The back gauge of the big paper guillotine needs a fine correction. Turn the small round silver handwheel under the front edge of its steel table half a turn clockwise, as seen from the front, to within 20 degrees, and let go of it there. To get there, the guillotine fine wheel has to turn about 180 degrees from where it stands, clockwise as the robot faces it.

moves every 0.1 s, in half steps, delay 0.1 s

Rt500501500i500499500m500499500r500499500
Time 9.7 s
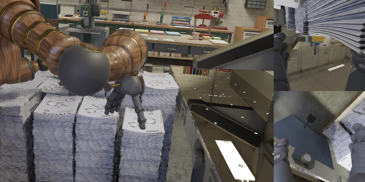C519 R499595458500600500429500571126t500425645i523574647m500574647r477574647e480535374 L433609623583529548450499586126t500576645i523426647m500426647r477426647e324601535

R504504501501500496500t500509500i500491500m500491500r500491500 L498492503503500500500
R513512506500498490500t500512500i500488500m500488500r500488500 L497482510506500499500
R524520511501496483500t500511499i500489499m500489499r500489499 L494468518507500501500
R533530516503494474500t500503500i500502500m500502500r500502500 L491456524512502501500
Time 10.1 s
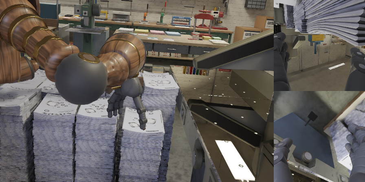C519 R502598459507600501428505570108t500436645i523562647m500562647r477562647e477545376 L433605625583527549450496586126t500576645i523426647m500426647r477426647e323601537

R541538519502492468500t500505502i500498501m500498501r500498501 L489444530516502500500
R544540525500492464500t500498500i500497500m500497500r500497500 L488438531517502501500
R547542527498494460500t500502499i500497499m500497499r500497499 L488436528517500501500
R547542527498494460500t500502498i500498499m500498499r500498499 L489436527518500499500
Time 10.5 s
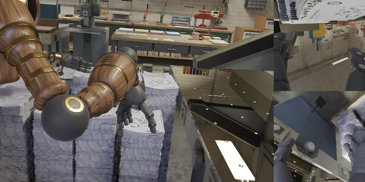C519 R511605464529596503428520566106t500437646i523560647m500560647r477560647e469564381 L430594631583523551451486586126t500576645i523426647m500426647r477426647e320599544

R546542526497494462500t500509501i500497501m500497501r500497501 L489436524518502499500
R546542526494496462500t500501500i500499500m500499500r500499500 L489440520516502500500
R545542528493496461500t500504500i500496500m500496500r500496500 L490452515513500500500
R543540526491496460500t500509501i500494500m500494500r500494500 L494464511510500500500
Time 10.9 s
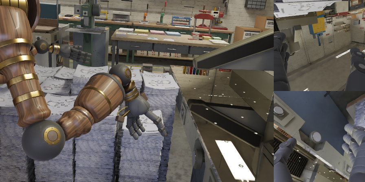C519 R524616470557582501435544562099t500441646i523557647m500557647r477557647e447591399 L428579636583515553452474584126t500576645i523426647m500426647r477426647e316595552

R541540525488498460500t500498500i500502500m500502500r500502500 L498480506
R541540525488498460500t500496499 L499492502
R541540525489496463500
R541540525489496463500
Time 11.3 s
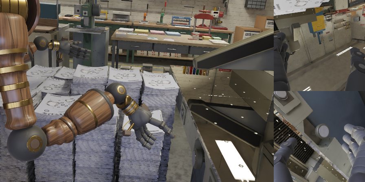C519 R533624476578563496450566556101t500441645i523559647m500559647r477559647e433600414 L428577637584514553452472583126t500576645i523426647m500426647r477426647e316594554

R541538525487496462500
R539538525484496462500
R539538525485494465500
R538538523485494465500
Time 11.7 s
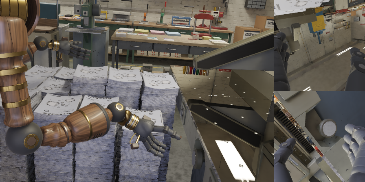C519 R542632482592539492469583546102t500440645i523559647m500559647r477559647e428602426 L427577637584514553452472583126t500576645i523426647m500426647r477426647e316594554

R539538521485492465500
R539538521483490466500
R538534520484490469500
R535530517484492472500
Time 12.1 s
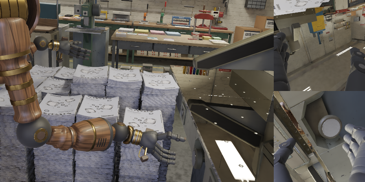C519 R550639486599516494487593535102t500440645i523559647m500559647r477559647e432602433 L428577637584514553452472583126t500576645i523426647m500426647r477426647e316594554

R527524514487492477500
R520516511490492484500
R512508504495494491500
R504502501498498496500
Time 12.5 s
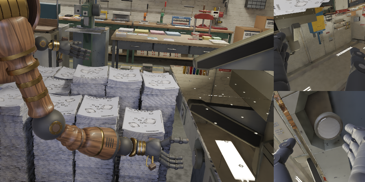C519 R556644489600500500500596526102t500440645i523559647m500559647r477559647e441599442 L428577637584514553452472583126t500576645i523426647m500426647r477426647e316594554

hold
hold
hold
R500504500 L500504500
R500516500e498518499 L500516500e500518500
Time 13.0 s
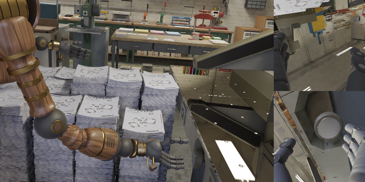C519 R556644489600500500500597526102t500440645i523559647m500559647r477559647e441599443 L428577637584514553452472583126t500576645i523426647m500426647r477426647e316594554

R500528500e497534498 L500530500e499532502
R500530500e498536496 L500530500e499534502
R500518500e498522499 L500516500e499520502
hold
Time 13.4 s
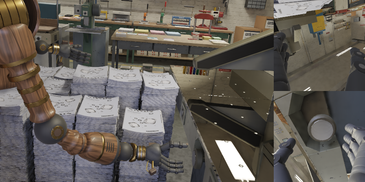C519 R556650489600500499500597526102t500440645i523559647m500559647r477559647e441606443 L428583637584514553452473583126t500576645i523426647m500426647r477426647e316600554

hold
hold
hold
hold
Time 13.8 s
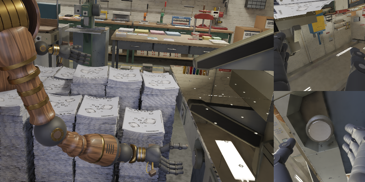C519 R556650489600500499500597526102t500440645i523559647m500559647r477559647e441606443 L428583637584514553452472583126t500576645i523426647m500426647r477426647e316600554

R517500501t500511500i500493500m500493500r500493500
R534500502500498500500t500515500i500489500m500489500r500489500
R548500500t500512500i500489500m500489500r500489500
R552502498499498502500i500489500m500489500r500489500
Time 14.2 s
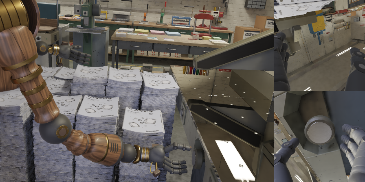C519 R561650489600500500500597526084t500450645i523551647m500551647r477551647e444604444 L427583637584514553452472583126t500576645i523426647m500426647r477426647e316600554

R546500500i500489500m500489500r500489500 L500500500
R534500502t500503500i500489500m500489500r500489500
R520498501t500495500i500499500m500501500r500499500
Rt500505500i500499499m500497499r500499499
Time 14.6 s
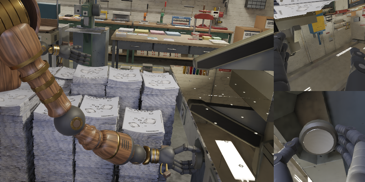C519 R570650490600500501499597525076t500451645i523539647m500544647r477539647e455599450 L428583637584514553452473583126t500576645i523426647m500426647r477426647e316600554

Rt500516499i500495499m500492499r500496499
Rt500523498i500490499m500487499r500490499
Rm500486499
Rt500525496i500485498m500481498r500485498
Rm500480498
hold
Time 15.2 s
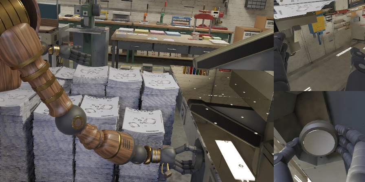C519 R570650489600500501499597525073t500454645i523538646m500544646r477538646e455598450 L428583637584514553452472583126t500576645i523426647m500426647r477426647e316600554

Rm500481498
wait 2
R498498499527500501500
R498498499556500501500
R498500499580500499500
R498500499594500500500
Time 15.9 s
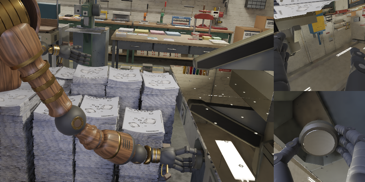C519 R570650489600500501499581559073t500454645i523538646m500544646r477538646e455599450 L428583637584514553452472583126t500576645i523426647m500426647r477426647e316600554

R498500499601500501500
R498500499602500499500
R498500499601500501500
R498500499603500502500
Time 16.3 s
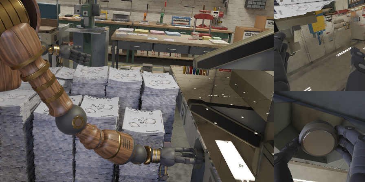C519 R570650490600500501499526597073t500454645i523538646m500544646r477538646e455598450 L428583637584514553452472583126t500576645i523426647m500426647r477426647e316600554

R498500499604500501500
R498502499602500499500
R500502500601500501500
R500502500603500502500
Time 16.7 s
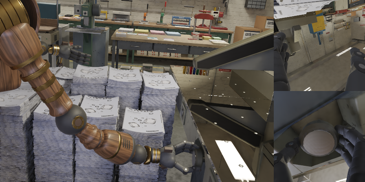C519 R570650489600500501499442582073t500454645i523538646m500544646r477538646e455598450 L427583637584514553452472583126t500576645i523426647m500426647r477426647e316600554

R500502500603500502500
R500502500601500501500
R500502500602500499500
R499502502601500501500
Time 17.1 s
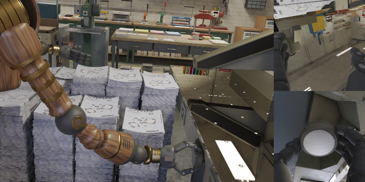C519 R570650489600500501499401517073t500454645i523538646m500544646r477538646e455598451 L427583637584514553452472583126t500576645i523426647m500426647r477426647e316600554

R499502502586500501500
R499502502566500501500
R499500502537498501500
hold
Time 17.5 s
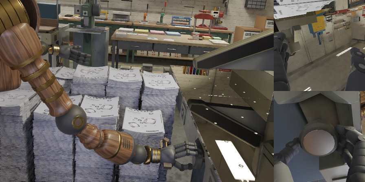C519 R570650489600500501500405468073t500454645i523538646m500544646r477538646e455599450 L428583637584514553452472583126t500576645i523426647m500426647r477426647e316600554

hold
R499500502500500500500t500519498i500490499m500486499r500490499
Rt500506500i500497500m500495500r500497500
Rt500499500i500501500m500501500r500501500
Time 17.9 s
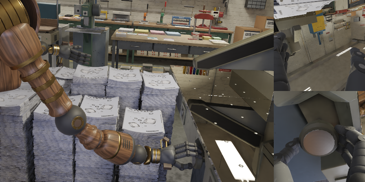C519 R570650489600500501500405468075t500452645i523539647m500545647r477539647e455598450 L428583637584514553452472583126t500576645i523426647m500426647r477426647e316600554

Rt500498500i500502500m500502500r500502500
Rt500497500i500503500m500503500r500503500
Rt500496500i500504500m500504500r500504500
R500500500t500492500i500513500m500508500r500514500
Rt500495500i500511500m500506500r500512500
Rm500503500r500508500
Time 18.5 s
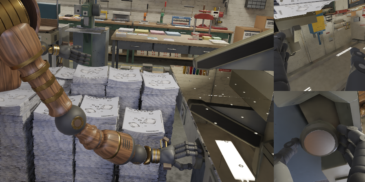C519 R570650489600500501501405468085t500448645i523545647m500550647r477546647e455599450 L428583637584514553452472583126t500576645i523426647m500426647r477426647e316600554

Rr500502500
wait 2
Rt500496500i500504500m500503500r500503500
R490500500t500491500i500510500m500509500r500509500
R474500500
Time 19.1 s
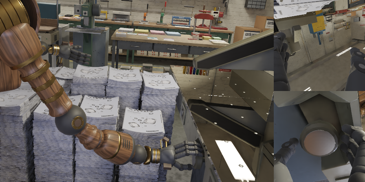C519 R570650489600500501500405468093t500444645i523555647m500555647r477555647e454599450 L428583637584514553452472583126t500576645i523426647m500426647r477426647e316600554

R454500500
R443498498
R436498498
R434498499
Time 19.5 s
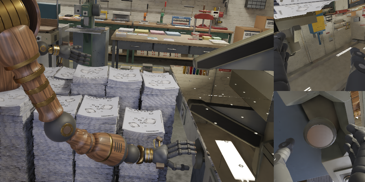C519 R560650489600500501501405468107t500438645i523562647m500562647r477562647e442605443 L428583637584514553452472583126t500576645i523426647m500426647r477426647e316600554

R447500499
R463500499
R480498499
hold
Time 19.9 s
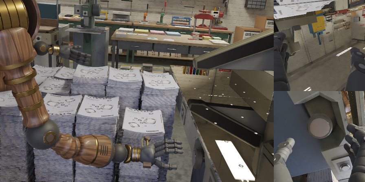C519 R549650489600500501501405468107t500437645i523562647m500562647r477562647e435608439 L428583637584514553452472583126t500576645i523426647m500426647r477426647e316600554

hold
hold
hold
hold
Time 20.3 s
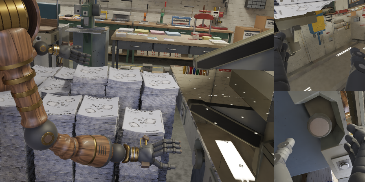C519 R549650489600500501500405468107t500437645i523562647m500562647r477562647e435608439 L428583637584514553452472583126t500576645i523426647m500426647r477426647e316600554

hold
hold
R500500500
hold
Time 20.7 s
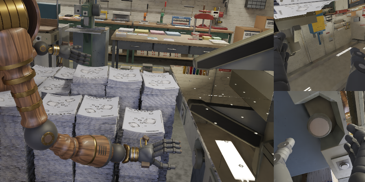C519 R549650489600500501500405468107t500437645i523562647m500562647r477562647e435608439 L428583637584514553452472583126t500576645i523426647m500426647r477426647e316600554

done
